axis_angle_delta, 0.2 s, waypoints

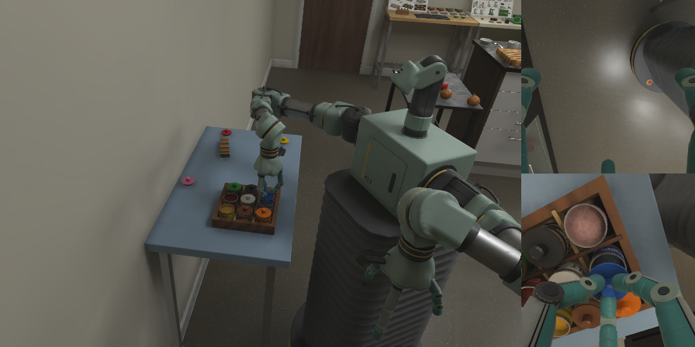R 326 -267 101, 0 0 -100, -9 100 0, 10, tips 0 -12 146, 11 6 145, -12 7 145. L 329 353 265, 0 0 -100, 0 -100 0, 142, tips 0 82 147, 71 -41 147, -71 -41 147. Base. Camera 791 695 908, -34 -75 -57, -92 39 4

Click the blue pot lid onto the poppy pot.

right position: 0.0 -0.1 -1.7; gripper: 0.0; thumb: 0.0 1.0 -0.5; index: -1.4 -0.7 -0.8; middle: 1.3 -0.8 -0.7
left position: 0.0 0.0 0.0
base: 0.0 0.0 0.0
